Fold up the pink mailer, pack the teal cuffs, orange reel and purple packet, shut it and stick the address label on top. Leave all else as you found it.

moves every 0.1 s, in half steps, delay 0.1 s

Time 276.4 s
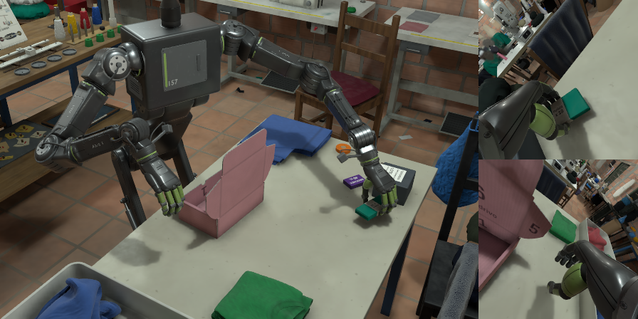C533 R455725540499600500577501436044t515517624i521577625m504577625r487577622l472579610e369707574 L612754578500600500439500579049t516485624i521421626m504421626r487421622l473410609e567684664

L485402514500502500500
L464420535500508500500e523460557
L443442555502510501500
L432464570502512501500
L427476571499514502500
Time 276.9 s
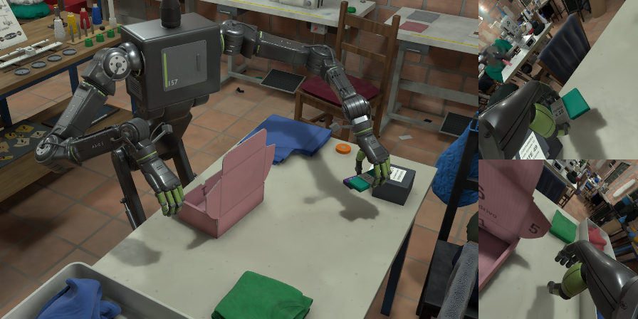C533 R455725540499600500577501436044t515517624i521577625m504577625r487577622l472579610e369707574 L603732587501600500443500582049t516485624i521421626m504421626r487421622l473410609e573674679

L425482574501514503500
L423482573502512501500
L424482572502512501500
L424482572501514503500
L425482574501514503500
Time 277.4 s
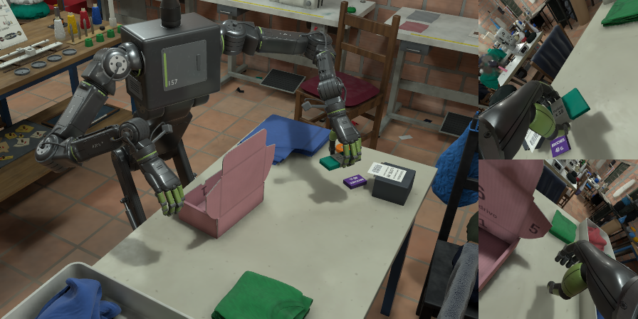C533 R455725540499600500577501436044t515517624i521577625m504577625r487577622l472579610e369707574 L583726606501600500453501588049t516485624i521421626m504421626r487421622l473410609e573670702

L425480574501514503500
L427480571500514500500
L429482568500512500500
L441486554501510503500t499490499r500503499
L457490538501508503500
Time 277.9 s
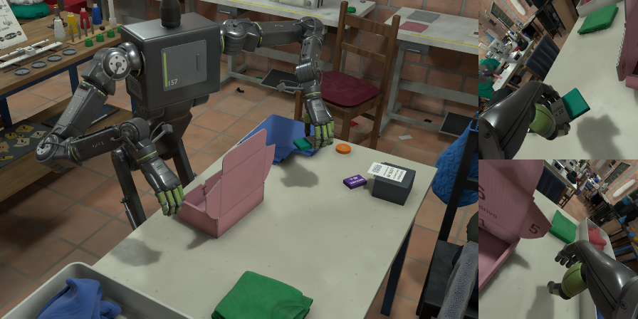C533 R455725540499600500577501436044t515517624i521577625m504577625r487577622l472579610e369707574 L564722625501600499463501593049t516485624i521421626m504421626r487421622l473410609e567663721

L477494519
hold
hold
hold
L499498502 B499501499
